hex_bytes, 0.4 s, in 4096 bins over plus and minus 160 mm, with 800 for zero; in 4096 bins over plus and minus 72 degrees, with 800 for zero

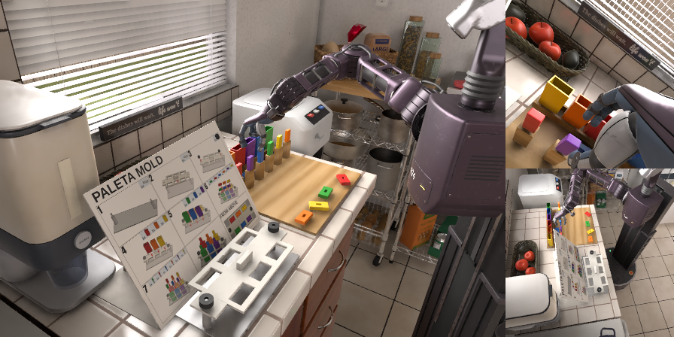R 15 491 1033, -6 99 -11, -84 1 54, 41, tips 13 12 104, 20 66 105, 5 66 105, -8 34 56, -18 32 50. Base. Camera 643, 2 48 88, 100 -3 0

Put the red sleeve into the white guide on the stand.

590B8A8447F88318087FA800800800800800800800800800800800800800800800800800800
